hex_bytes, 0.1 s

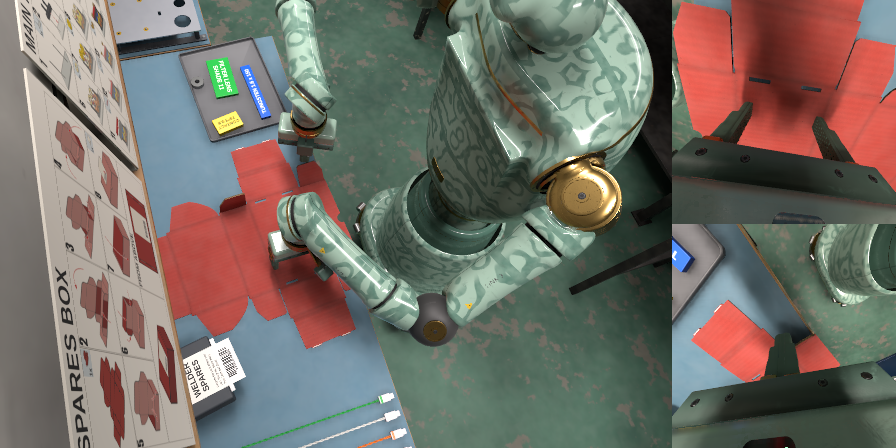R 37 938 553, 0 100 2, 100 0 -8, 0. L 29 978 335, 0 100 0, -95 0 -32, 84. Base. Camera 993, 10 92 39, 99 -11 0

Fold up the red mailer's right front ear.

76D8407FC7F7802727FFF8008008008008008003B7800800800
